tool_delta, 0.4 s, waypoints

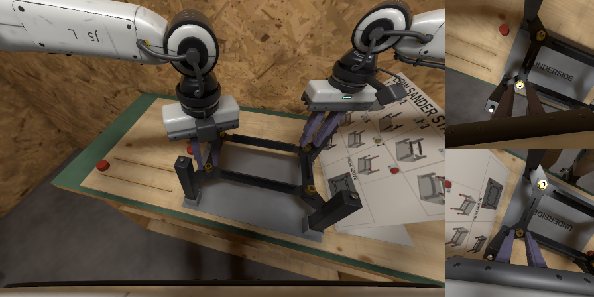R 243 331 304, 0 100 0, -100 0 -2, 27. L -38 331 234, 0 100 0, 96 0 28, 27. Base. Head 0 50. Camera 504, 0 77 64, 100 0 0

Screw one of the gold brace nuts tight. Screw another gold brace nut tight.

R502499511501500500500 L500500508500499431500 B500500500
